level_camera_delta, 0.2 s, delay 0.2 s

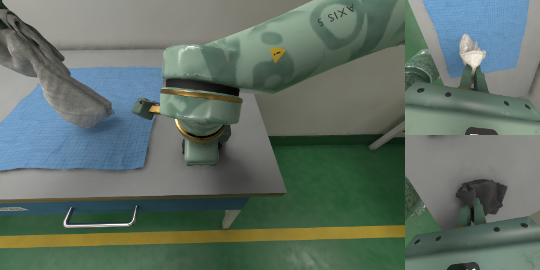R -4 294 202, -2 94 33, -1 -33 94, 8. L -311 88 298, 0 100 10, 33 -9 94, 7. Base. Head 0 52. Camera 482, 0 79 62, 100 0 0

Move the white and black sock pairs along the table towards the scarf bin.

R501511484503500500497 L500500500500500500493 B500500500
